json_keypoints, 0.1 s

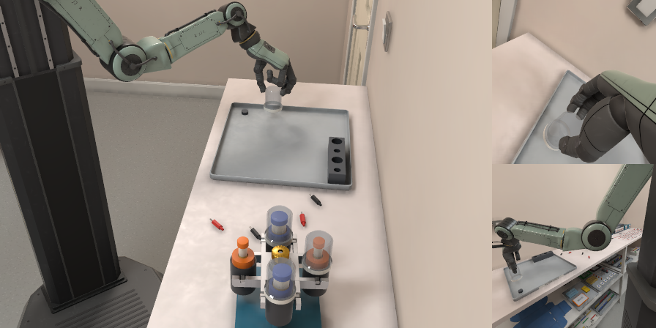R 121 644 105, 0 1 -100, 67 74 1, 43, tips 19 25 148, 31 86 150, 7 86 149, -13 48 74. Base. Camera 1317 -233 883, -68 44 -58, 54 84 0
{"arm": {"points": [121.3, 643.0, 225.3, 100.5, 620.8, 105.1, 142.5, 667.1, 105.6], "thumb": [19.2, 24.7, 148.5], "index": [30.8, 86.5, 149.8], "middle": [7.3, 86.2, 149.4], "ring": [-13.3, 48.3, 73.7]}, "base": [0.0, 0.0, 0.000]}

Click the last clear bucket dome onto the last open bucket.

{"arm": {"points": [146.4, 623.3, 265.2, 129.7, 606.9, 145.1, 163.3, 640.8, 145.3], "thumb": [23.7, 69.6, 132.4], "index": [27.9, 62.8, 142.9], "middle": [7.1, 64.5, 141.1], "ring": [-13.3, 48.7, 71.7]}}
